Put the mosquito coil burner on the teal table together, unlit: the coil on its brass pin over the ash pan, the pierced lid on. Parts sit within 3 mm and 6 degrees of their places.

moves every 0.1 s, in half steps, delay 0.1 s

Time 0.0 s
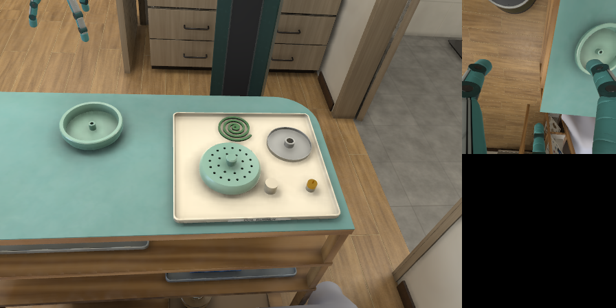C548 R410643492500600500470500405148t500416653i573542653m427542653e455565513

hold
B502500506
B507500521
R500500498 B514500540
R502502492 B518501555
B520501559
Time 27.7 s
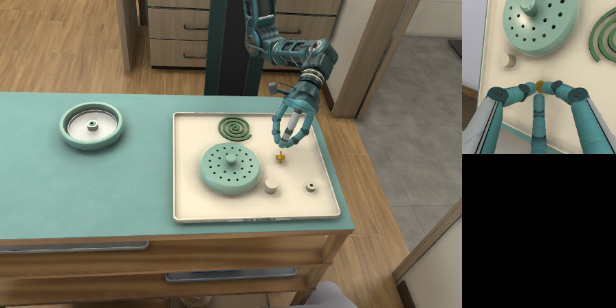C548 R555679434476584451522553582010t500486653i512507653m489507652e539667531

R505504522481484491500
R503504515489490495500
R502502507495496497500
hold
R500500500500500500500
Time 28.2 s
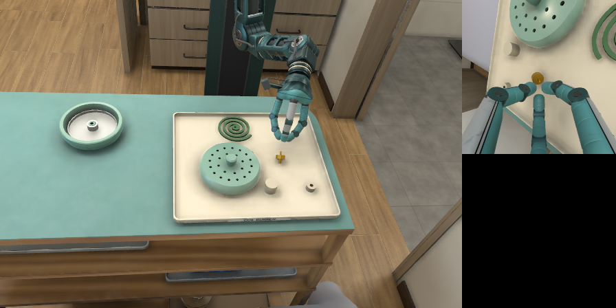C548 R556680438487579440517562577010t500486653i512507653m489507652e534669539

hold
R499500498t500497500i503501499m497502500
R496502493496498501500t500491500i507504499m492505500
R493504488491496502500t500488500i511506500m489506500
R490510483485490503500
R489514479479486503500
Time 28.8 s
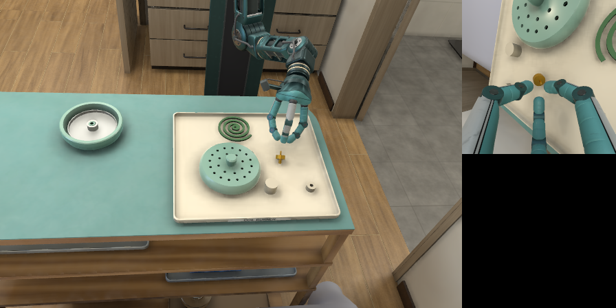C548 R555680436487576436515565575028t500477653i519511652m481511652e533669541

R492522482477480503500
R496522489481478504500
R501520496487482503500
R502514499494488501500
R502508500
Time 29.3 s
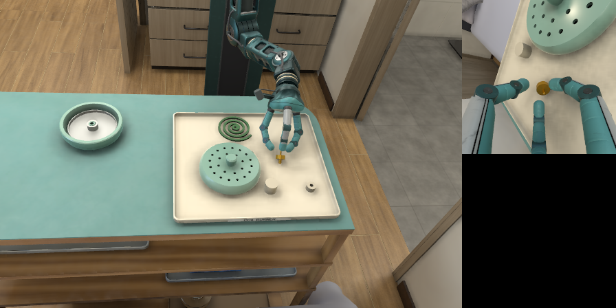C548 R554684433496566425503576565036t500474653i523513653m477513652e529670547

hold
R500500500
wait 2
R499502496
R500506492
R499512487
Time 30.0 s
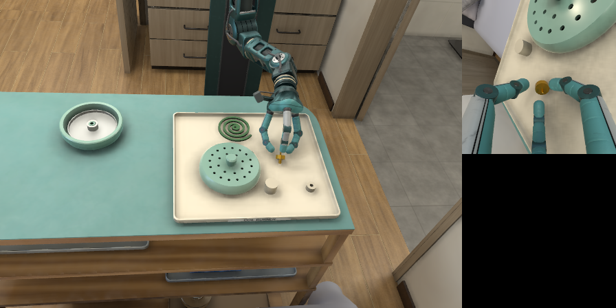C548 R554686432498565424502576565036t500474653i523513653m477513652e529670547

R499514485
R499512485
R500508490
R499504496
hold
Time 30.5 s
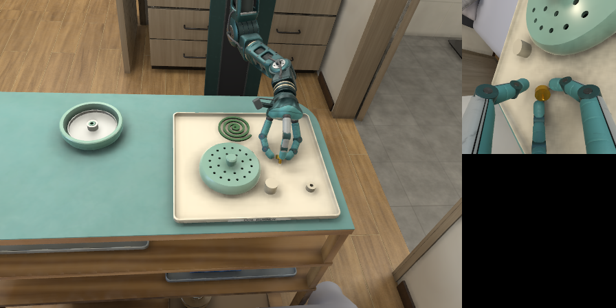C548 R554688429498565424502576565035t500474653i523513653m477513652e529670545

hold
hold
Rt500505500i495497500m504498500
hold
Rt500505500i495497500
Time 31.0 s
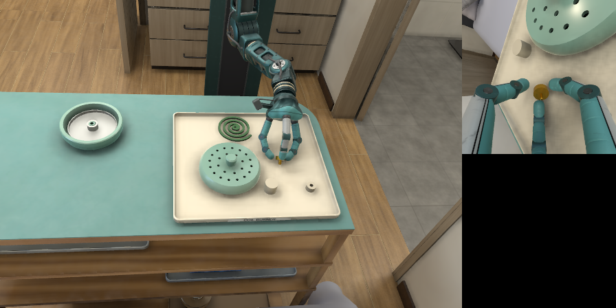C548 R554689429498565424502576565031t500476653i521512653m479512652e529670545

Rt500505500i495497500m504498500
Rt500505500i495497500m504498500
Rt500505500i499500499m499500500
Rt500505500i500500499
Rt500505500
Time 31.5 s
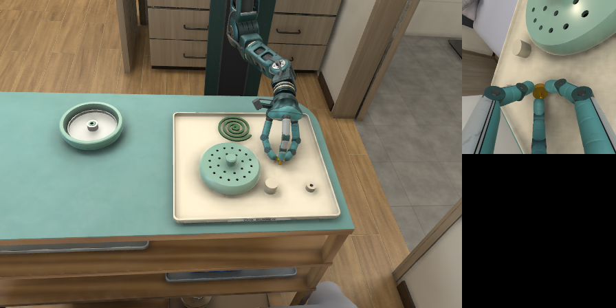C548 R554689429498565424502576565022t500484653i517510653m480511653e529670545

Rt500503498i492496497m507496497
Rt500506496i487492494m512493495
Rt500509494i483490492m516491493
hold
hold
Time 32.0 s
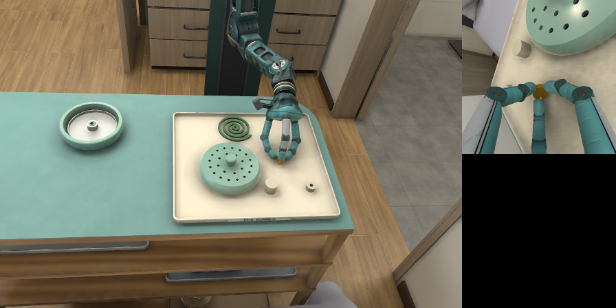C548 R554689429498565424502576565019t500486652i516509652m482511652e529670545

Ri485492493
hold
Ri485492492
hold
R500498498
R500494498
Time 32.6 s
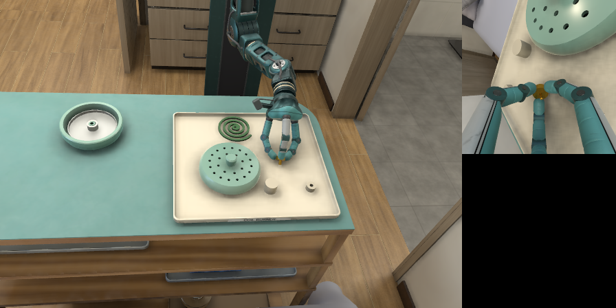C548 R554689429498565424502576565019t500486651i516509653m482511652e529670545

R500488500
R500480500
R500474500
R500470500
R500476500
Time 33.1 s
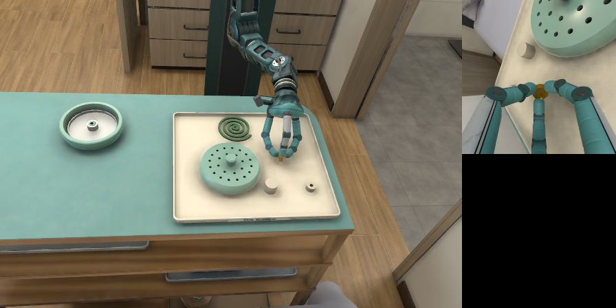C548 R554685429498565424502576565019t500486651i516509653m482511652e530670544

R500484500
R500492500
R500496500t500508496m515492492
R500498500
Rm516492492
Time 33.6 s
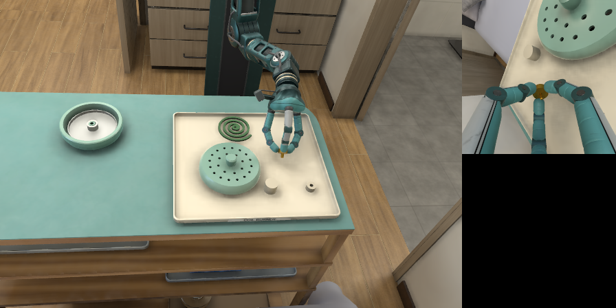C548 R554681429498565424502576565019t500486651i516509653m482510652e530670544

Rm515493492
R499500498500502500500m515493492
R495502495502504499500m516493492
R489506487509510496500m515493492
R482510479517516496500m516493492
R481512475522520493500m516493492
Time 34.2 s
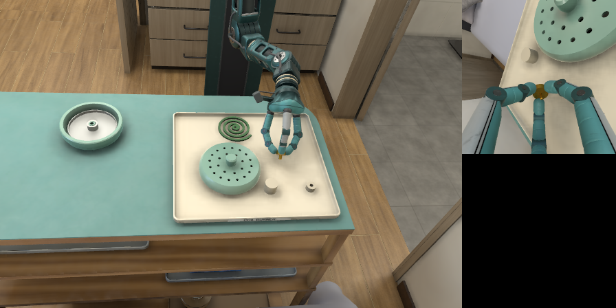C548 R552682427495568427506573568019t500486651i516509653m482510652e531670542

R485514478527520492500m516493492
R488512483529520492500m516493492
R491510487530518493500m516493492
R494508490533514491500m516493492
R499506496535512492500m516493492
